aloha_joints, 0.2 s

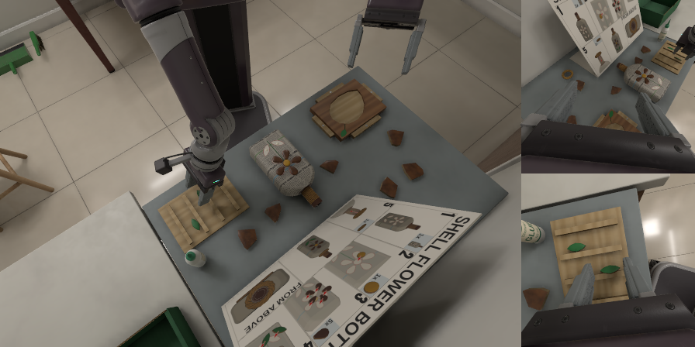R joints -19 48 58 35 144 -42 112, 531 -115 46, 17 -35 -92, -90 -43 0, 47. L joints 46 0 59 102 94 49 12, 413 312 245, 72 -33 -60, -52 -84 -16, 94. Torso joints 752. Base. Camera 780 1 675, -39 6 -92, 20 98 -2
[0.802, -0.004, 1.031, 1.786, 1.644, 0.856, 0.207, 1.00, -0.339, 0.845, 1.015, 0.608, 2.513, -0.726, 1.956, 0.50, 0.752, 0.000, 0.000, 0.000]

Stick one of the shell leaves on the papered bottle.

[0.803, -0.004, 1.031, 1.786, 1.643, 0.857, 0.206, 1.00, -0.328, 0.899, 1.005, 0.580, 2.491, -0.707, 1.968, 0.50, 0.752, 0.000, 0.000, 0.000]
